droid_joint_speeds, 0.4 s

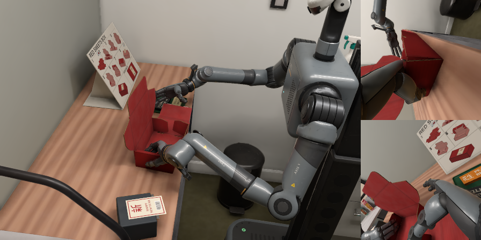R joints 4 43 -12 109 87 -35 48, 580 -156 118, 7 98 -20, 97 -11 -21, 96, tips 17 -31 110, 31 125 111, 6 126 112, -20 125 109. L joints 7 25 -16 111 51 -56 -87, 592 138 33, 72 -4 -69, 5 100 0, 9, tips 16 -36 122, 25 -63 123, 6 -61 124, -14 -60 120. Torso joints 661. Base. Camera 389 1146 931, 8 -82 -56, -99 -14 6

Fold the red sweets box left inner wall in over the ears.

[0.03, -0.19, -0.28, -0.02, -0.43, 0.20, 0.21, 0.00, 0.000, 0.000, 0.000, 0.000, 0.000, 0.000, 0.000, 0.000, 0.000, 0.000, 0.000, 0.000, 0.00, 0.00, 0.00, 0.00, 0.00, 0.00, 0.00, 1.00, 0.000, 0.000, 0.000, 0.000, 0.000, 0.000, 0.000, 0.000, 0.000, 0.000, 0.002, -0.002, 0.000, 0.000, 0.000, 0.000]
